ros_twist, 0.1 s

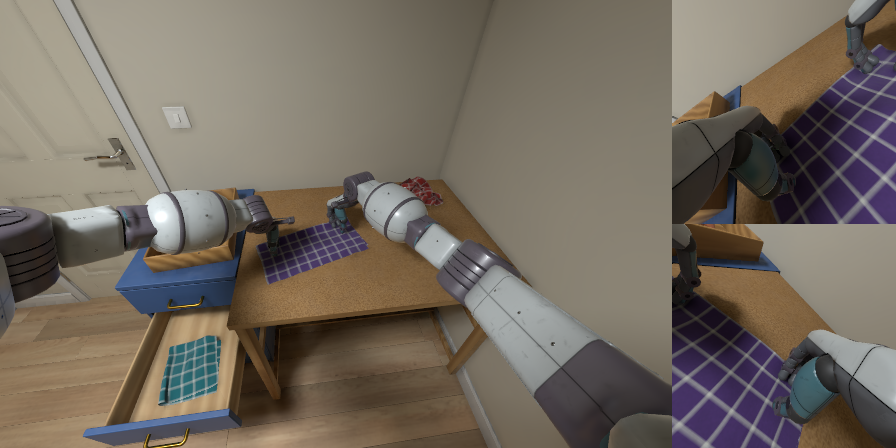R 923 -113 823, -11 -5 -99, 90 42 -12, 30, tips 21 33 153, 30 83 155, 6 83 155. L 833 139 824, -12 0 -99, -99 -9 12, 31, tips 21 -32 153, 30 -84 155, 6 -84 154. Base. Head -7 41. Camera 164 -10 1506, 75 -9 -66, -12 -99 0

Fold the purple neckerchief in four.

right_twist: {linear: {x: 0.009, y: -0.001, z: -0.002}, angular: {x: 0.00, y: 0.00, z: 0.00}}
right_gripper: {position: 0.031}
right_thumb: {thumb_x: 0.000, thumb_y: 0.000, thumb_z: 0.000}
right_index: {index_x: 0.000, index_y: 0.000, index_z: 0.000}
right_middle: {middle_x: 0.000, middle_y: 0.000, middle_z: 0.000}
left_twist: {linear: {x: 0.007, y: 0.001, z: 0.011}, angular: {x: 0.00, y: 0.00, z: 0.00}}
left_gripper: {position: 0.033}
left_thumb: {thumb_x: 0.000, thumb_y: 0.000, thumb_z: 0.000}
left_index: {index_x: 0.000, index_y: 0.000, index_z: 0.000}
left_middle: {middle_x: 0.000, middle_y: 0.000, middle_z: 0.000}
cmd_vel: {linear: {x: 0.000, y: 0.000}, angular: {z: 0.00}}
head: {pan: 0.00, tilt: 0.00}
